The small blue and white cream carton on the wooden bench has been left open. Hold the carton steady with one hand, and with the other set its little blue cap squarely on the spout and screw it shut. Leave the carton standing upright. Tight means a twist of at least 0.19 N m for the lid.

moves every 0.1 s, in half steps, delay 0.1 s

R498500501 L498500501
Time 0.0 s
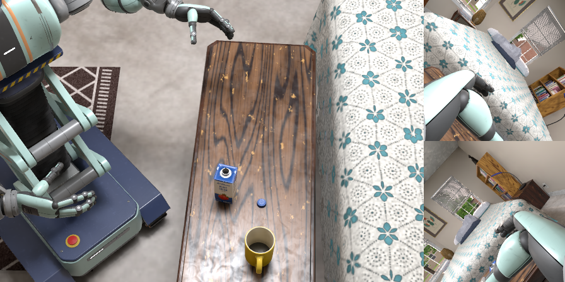C556 R413824439569510571572499430096t515488623i521606624m504606625r487607622e306872456 L493835565540516410410487458096t515512623i521394624m504394625r487393622e380848632

R498504501 L498504501
R498514501e506514498 L496514501e511522496
R496528500e507530497 L496528501e512538498
R496544500e507542497 L496542501e512550498
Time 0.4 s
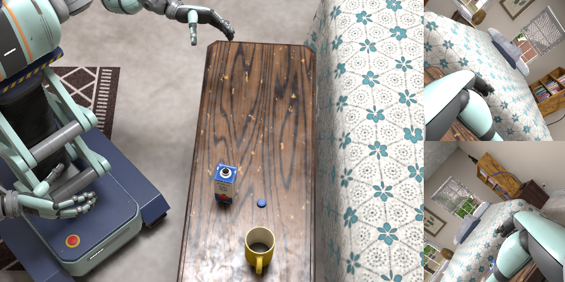C556 R413827439569510571572500430096t515488623i521606624m504606625r487607622e306875456 L493838565540516410410487458096t515512623i521394624m504394625r487393622e379851631

R498552501e504544500 L498550501e509552496
R498554501e501544502 L498554501e507552495
R498548501e504542499 L498548501e509552495
R497544499e506542498 L498542501e509550496
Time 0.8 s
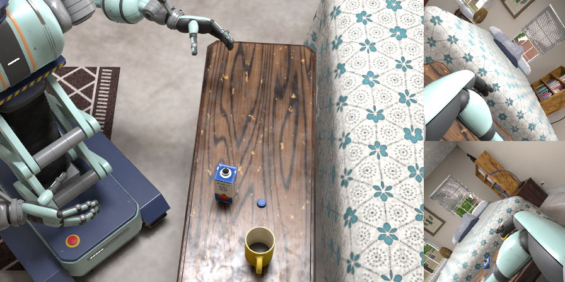C556 R413837439569510572572500431096t515488623i521606624m504606625r487607622e306882457 L493848565540516410410487458096t515512623i521394624m504394625r487393622e379858631

R497538499e507540495 L496536501e512548498
R496538501e507540495 L496538501e510548498
R496542501e506542498 L498542501e509550496
R498542501e506542498 L498542501e509548496
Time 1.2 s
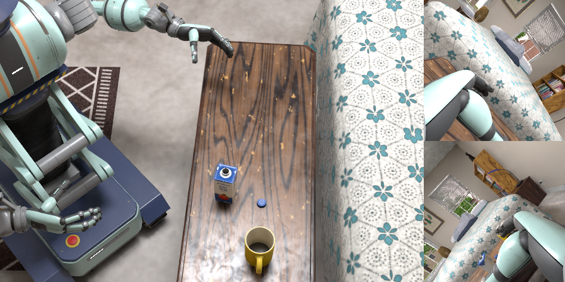C556 R412845439569510571572500430096t515488623i521606624m504606625r487607622e306891457 L493856565540516410410487458096t515512623i521394624m504394625r487393622e379867631

R497540499e507540497 L498540501e510548498
R497538499e507540495 L498538501e510548498
R498540501e505540496 L498538501e510548498
R498536501e507540495 L498534501e510546498
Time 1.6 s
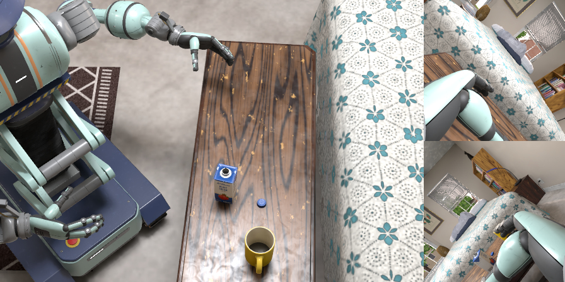C556 R412855439569510571572500430096t515488623i521606624m504606625r487607622e306902457 L493866565540516410410487458096t515512623i521394624m504394625r487393622e379878631

R498526501e512536491 L496526501e513544499
R497512499e510520492 Le513528499
L498502501
hold
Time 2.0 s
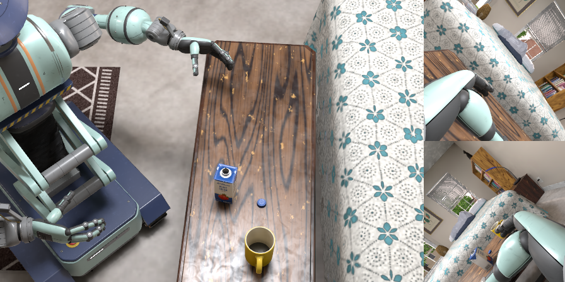C556 R412858439569510571572500430096t515488623i521606624m504606625r487607622e307907456 L493869565540516410410487458096t515512623i521394624m504394625r487393622e380883632

L498502501
R498502501
hold
Li499500500m500505500r500501500
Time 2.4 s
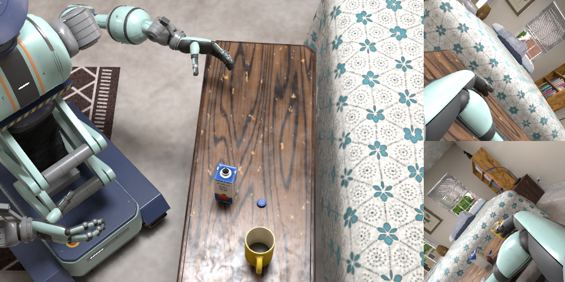C556 R412858439569510571572500430096t515488623i521606624m504606625r487607622e307907456 L493869565540516410410487458096t515512623i521394624m504394625r487393622e380883631

Li497500500m500529496r500518501
Li496500500m501553477r501547490
Li495500500m502551460r502561461
Lm502529457r502542450
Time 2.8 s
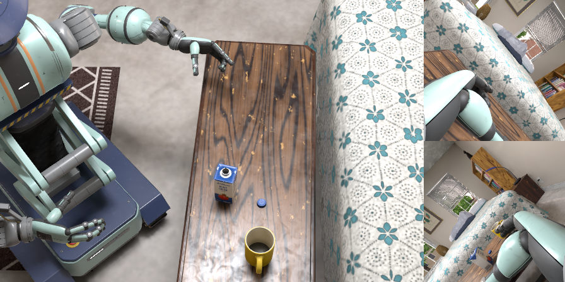C556 R412858439569510572572500430096t515488623i521606624m504606625r487607622e307907456 L493869565540516410410487458076t515512623i517395624m505447602r488444607e380883631

Lm501509473r502516459
Lm500501490
Lm500500497
Lr500500498
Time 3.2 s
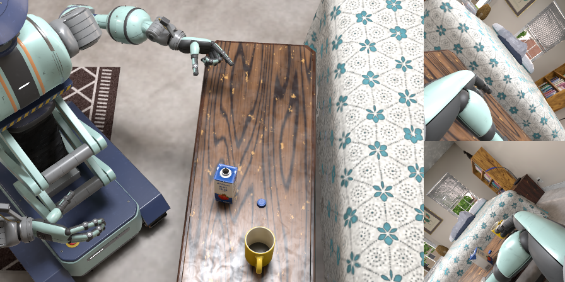C556 R413858439569510572572500430096t515488623i521606624m504606625r487607622e307907456 L493870565540516410410487458072t515512623i515395624m506456575r490460567e380883631

hold
hold
hold
hold
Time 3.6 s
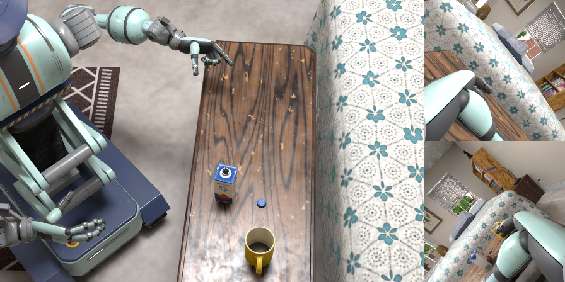C556 R413858439569510572572500430096t515488623i521606624m504606625r487607622e307907456 L493870565540516410410487458072t515512623i515395624m506456575r490460566e380883631

R517504504498498501500t500501500i500499500m500499500r500499500 L508502476506506498500t500499501i500506502
R537508507496496501500t500503501r500498500 L520504447512512498500t500496501i500510502
R557514510494494502500t500510503i500494502m500495501 L533508423518516497500t500493501i500512501
R567518513495492504500t500501500i500500501m500499500 L538508408521518498500t500490501i500511500
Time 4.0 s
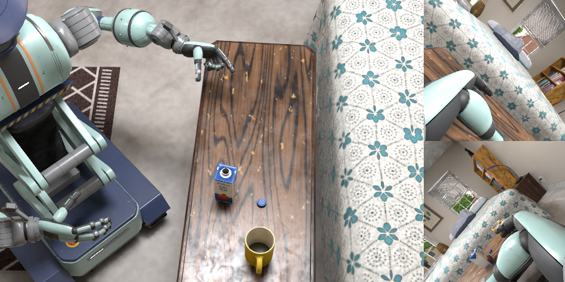C556 R420860440567512573574499433096t515492624i521603625m504604626r488605622e312906454 L497871555534522408407491464063t515509624i515405626m506456575r490460566e391887630

R575518516495490504500t500498499 L539506401523520498500t500489501i500510500e635514484
R577516515493490505500 L541506401523520498500t500492499i500510500e641500482
R579516517493492505500 L541508401525520497500t500494499i500510500
R579518517493492505500t500499500e557472470 L540506399525522497500t500492500i500504500
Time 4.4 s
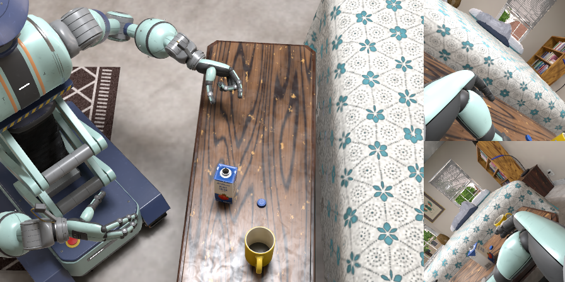C556 R434863443562517577578499438096t515490623i521603625m504605625r488605622e322905452 L504873536522535409403497475046t515497625i515417626m506456575r490460566e411888628

R581518516493490505500e551464461 L540506397525522497500t500491500i500504500
R579518515493490503500e551458455 L540508399523520498500t500489500
R579518517493492503500e553454454 L540508399523520498500t500497500i500507499m500500499
R579518515493492505500e556448455 L541508401523520500500t500502500i500501500
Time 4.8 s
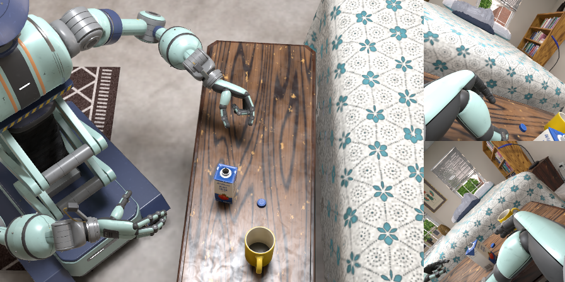C556 R454868447554523581583498444096t515490624i521603625m504605625r488605622e335896442 L514876512507552415400502493031t515486625i515424625m506456574r490460566e445879618

R573516512493492505500e558446462 L538506408523520498500t500500499
R569514512493492505500e559446471 L537504413521518498500t500498500i500501500e583474415
R568514515493494505500e565446479 L535506414521518498500t500488499i501511498m500500499r500499498e562508388
R572514515494494502500e574444491 L534506405521520498500t500498500i500499500m500500501r500499500e554514374
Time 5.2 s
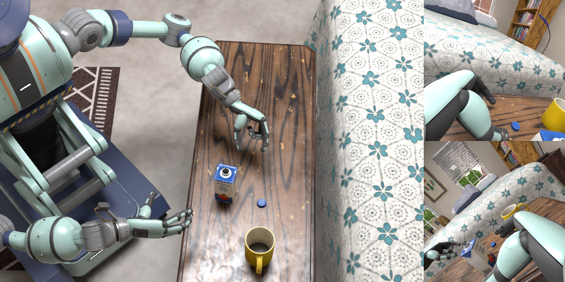C556 R470872450548529583587499450096t515490624i521603625m504605625r488605622e346884435 L522879493496565424400503507027t515484624i515427625m506456573r490460565e463873603

R576516514493492503500e586450512 L534510399521522498500t499500500r500500501
R579516515493492505500 L536512398521522498500
R576516518493492505500 L526526411521522498500t500501500
R569516516495492504500e592438538 L513546433521520498500
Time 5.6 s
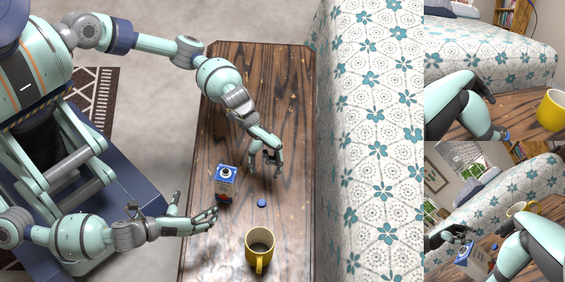C556 R486876453542534584590500456096t515490624i521603625m504605625r488605622e363875438 L530883473486576437403502523029t515483624i515423625m506456575r490460566e472871579

R554512513494494502500e578434530 L499558460516516498500
R538506509494496502500e562442528 L491556482510512498500
R519502505e544460524 L490536497
L492516501502502499500
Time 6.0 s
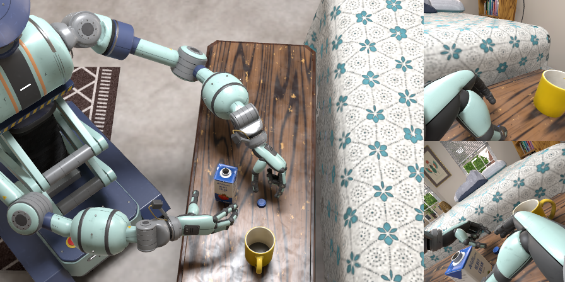C556 R496878455537537585592500460096t515490624i521603625m504605625r488605622e374865442 L529893468482582446405500532029t515484624i515423625m506456575r490460566e472872573

hold
hold
hold
hold
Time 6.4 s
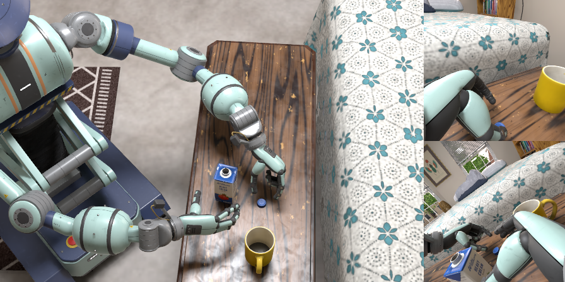C556 R496878455538537585591500459096t515490624i521603625m504605625r488605622e374864442 L529894468482582446405500532029t515484624i515423625m506456575r490460566e472872573

hold
L494498502
hold
L496500501
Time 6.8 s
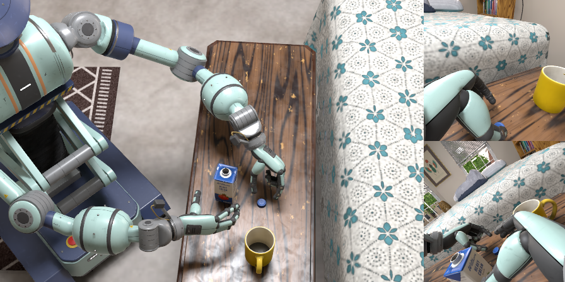C556 R496878455538537585591500459096t515490624i521603625m504605625r488605622e374865442 L529894468482582446405500532029t515484624i515423625m506456575r490460566e472872574

hold
hold
Lt500498500i500502500
L496504500t500497500i500503500m500500499
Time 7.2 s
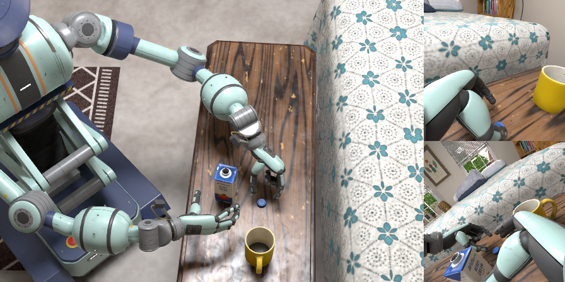C556 R496878455538537585591500459096t515490624i521603625m504605625r488605622e374865442 L529894468482582446405500532029t515483624i515423625m506456575r490460566e472872573

L494508500t501491499i501509499m500500498r500500498
L494510500t500499500i500501500m500501500r500500499
L494510500m500500501r500500501
L494512500m500500501r500500501
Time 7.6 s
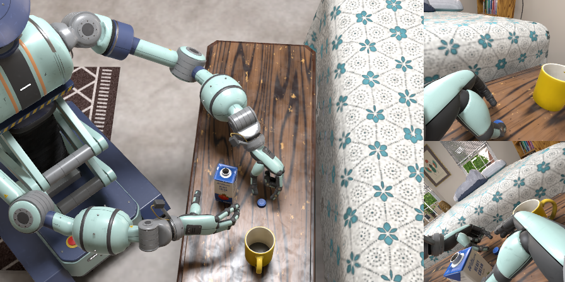C556 R496878455538537585591500459096t515490624i521603625m504605625r488605622e374865442 L528896468482582446405500532023t515480624i516426625m506457574r490460566e471873574

R493498503 L494512500
L494510500
L493510498
L493510498
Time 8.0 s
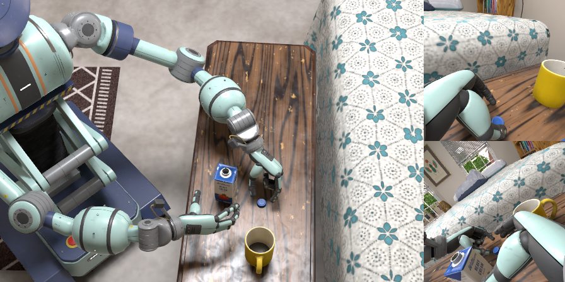C556 R496878455538537585591500459096t515490624i521603625m504605625r488605622e374865442 L527898468482582446405500532025t515481624i515425625m506456574r490460566e471874574

L494510500
L494510502
L494510500
L496510500
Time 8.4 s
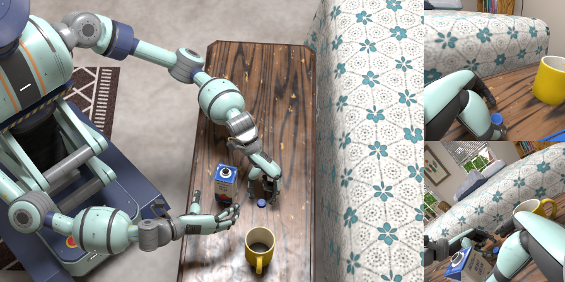C556 R496878455538537585591500459096t515490624i521603625m504605625r488605622e374865442 L526900468482582446405500532025t515481624i515425625m506456574r490460566e470875574

L498512501
L498512501
L496512501
L496510501
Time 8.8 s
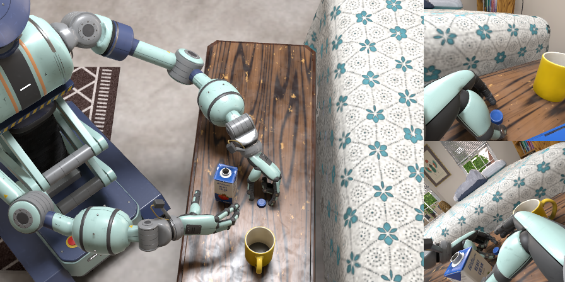C556 R496878455538537585591500459096t515490624i521603625m504605625r488605622e374865442 L526903468482582446405500532025t515481624i515425625m506456574r490460566e469876574

L498510501
L498510501
L496510501
R493496503 L496498501
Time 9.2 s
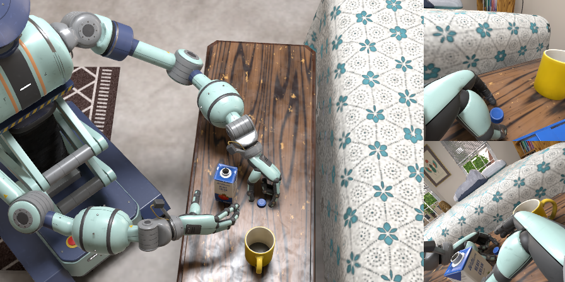C556 R496878455538537585591500459096t515490624i521603625m504605625r488605622e374865442 L526904468482582445405500532025t516481624i515425625m506456574r490460566e469877574

L496498500t499500500
hold
hold
hold
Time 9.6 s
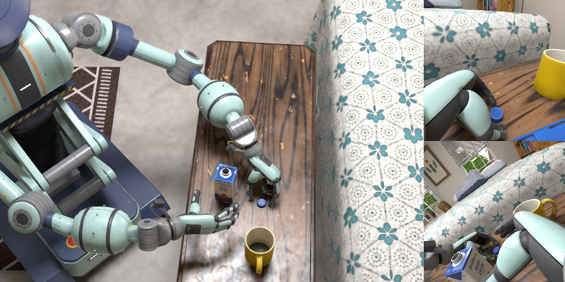C556 R496878455538537585591500459096t515490624i521603625m504605625r488605622e374865442 L526904468482582446405500532025t515481624i515425625m506456574r490460566e469877574

hold
R499506520t500506501i500498500m500497500r500497500 Lt500497500i500503500
R505514536t500508501i500497500m500495500r500495500e521492520 Lt500495500i500505500
R510518548i500498500m500495500r500495500e523488521 Li500505500
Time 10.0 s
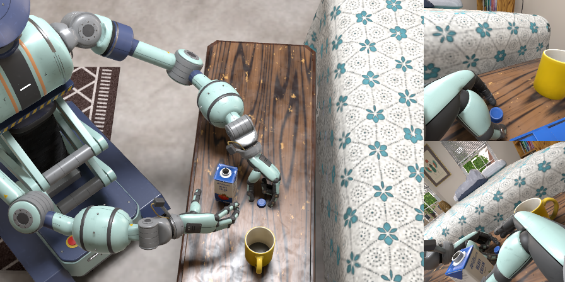C556 R497880459537537585591500460090t515495625i521598627m504602625r488602622e374865443 L526904468482582446405500532021t515479624i515428626m506456574r490460566e469877574

R512518547t500504500m500495500r500495500e526484522 Lt500496500i500505500
R511522551t500504500m500495500r500495500e529488530 Lt499497500i499505500
R511520551t500504500i500504498m500495500r500495500e529492536 Lt500497500i500505500
R508516544t500504500i500509498m500495500r500495500e528494534 Lt500497500i500506500
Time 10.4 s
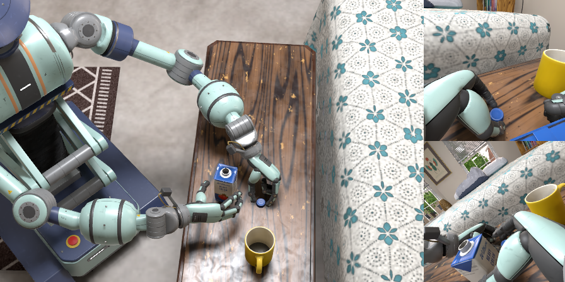C556 R501884469538537585591500459080t515501625i521595627m504595625r488595622e377863445 L526904468482582446405500532015t515475624i515434626m506456574r490460566e469877574

R504514533t500504500m500495500r500495500e525492531 L500496500t500496500i501506500
R500506517t500504500m500495500r500495500e520494524 L509476496t500495499i500506498m500500499r500500499
Rt500504500m500495500r500495500e514496520 L521450494500498500500t501488497i502511496m500500497r500500497
Rt500504500m500495500r500495500 L523424493500496500500
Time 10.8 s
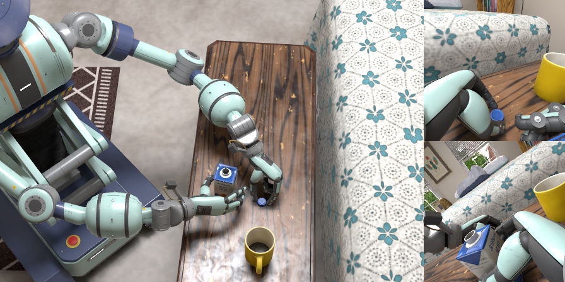C556 R502887473538537585591500459075t515505625i521602625m504589625r488589622e379863447 L529899467482582446405500532012t515474624i515436625m506456573r490460565e471875572

Rt500504500m500495500r500495500 L516406496500492500500t501493498i501506498m500500497r500500497
R493496503t500504500m500495500r500495500 L494396502500488500500m500500497r500500497
Rt500503500m500495500r500495500 L478392509500486500500m500500497r500500497
Rt500499500m500495500r500495500 L466390511499484498500m500500497r500500497
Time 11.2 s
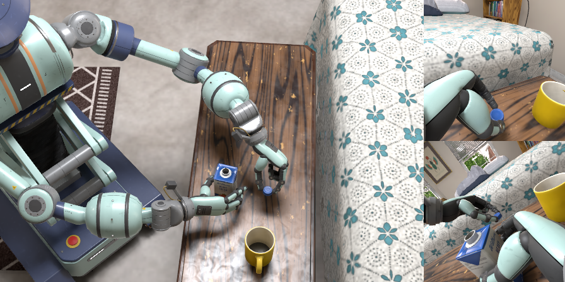C556 R502887473538537585591500459069t515509625i521602625m504583625r488582622e379863447 L529879467486582445403500524013t515474624i516436625m506456569r490460561e475868569

Rt500498500m500495500r500495500 L462396513499482498500t501491498i501508498m500500497r500499497
Rm500495500r500495500 L451420517500476500500t501492498i501507498m500500497
Rm500495500r500495500 L440448523501468502500t501490498i501509498m500500497r500499498e503494492
Rm499500500r500508500 L434480528500464500500t501489497i501511497m500500497r500499498e497508497
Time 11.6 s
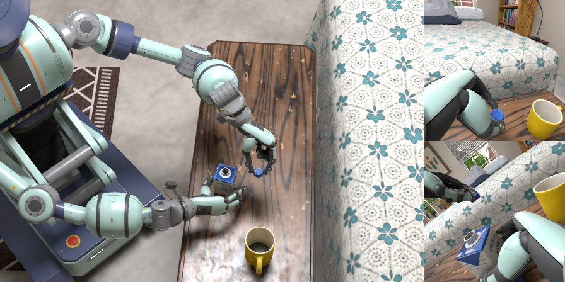C556 R502887473538537585591500459068t515507625i521602625m504577625r488577622e379863447 L520861470496582443400500507012t515473624i516436625m506456565r490459558e476864569

Rt500511499i500496501m500499499 L432506528500464500500t501487497i502513496m500499498e490520497
Rt501521498i500490502m500496498 L432522528500464500500t501486496i502514495r500499499
Rt502527496i500487502m500493498 L434526528500464500500t501484496i502516495m500499499
Rt500521497m500490498r500497500 L435526527501464502500
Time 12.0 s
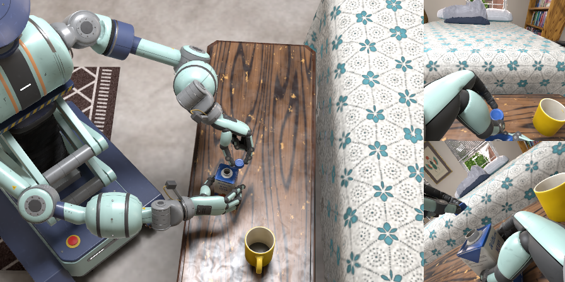C556 R502887473538537585591500459054t517516624i521589628m503581625r488586622e379863447 L507863477512582443402501480012t515473624i515437625m506455563r490457556e474869569

Rt499520497i500495500m501483497 L437526526501466502500
Ri500497499r500496500 L448522520501472502500
Rt499521496i500499499m501483497r500496500 L463516514502480499500
Rt499523496i500501499m501485497r500496500 L479510506502490499500
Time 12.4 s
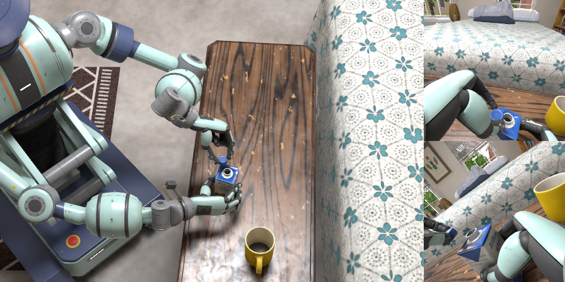C556 R502887473538537585591500459052t516514625i520584629m504578626r488581622e379863447 L498867482523581447408500460012t515473624i515436625m507455563r490457556e472873565

Ri500501499r500499500 Lt501490497i502510497
Ri500501499r500502500 L498502501501500502500t501494499i501506499
hold
Lm500500501
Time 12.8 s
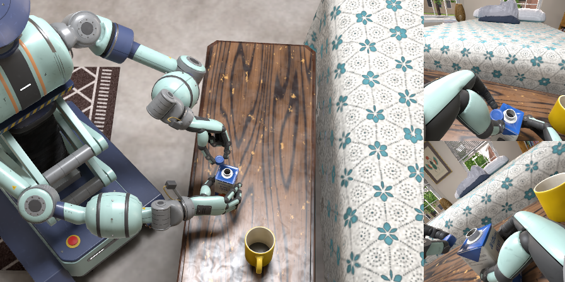C556 R502887473538537585591500459052t516514625i520584629m504578626r488581622e379863447 L497868482523582448409500459013t515473624i515436626m507455563r490457556e471874565

Ri500501499m500485496r500499500 Li501507498
hold
hold
L497502499
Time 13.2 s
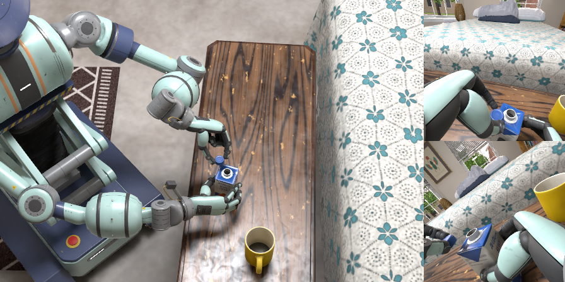C556 R502887473538537585591500459052t516514625i520584629m504578626r488580622e379863447 L497868482523582448409500459013t515474624i515436625m507455563r490457556e471874565

hold
hold
Rt498523495i501501499r500501500
hold
